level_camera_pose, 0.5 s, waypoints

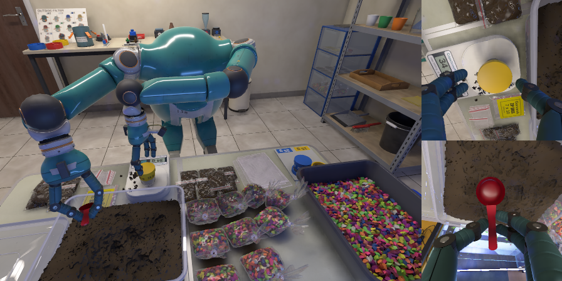R -288 416 323, 21 92 -33, 86 -2 50, 8, tips 0 -13 144, 12 13 146, -12 13 146. L -214 458 551, 0 100 -1, -10 -1 -99, 73, tips 0 45 145, 12 -44 146, -12 -44 146. Base. Camera 576, 0 56 83, 100 1 0
R428604331521592467586498550008t500500500i500500500m500500500 L446614388500600499490499401073t500500500i500500500m500500500 B500500500

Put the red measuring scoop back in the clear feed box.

R428604331521592467586498550000t500522489i500482492m500481491 L446620388500600499490499401073
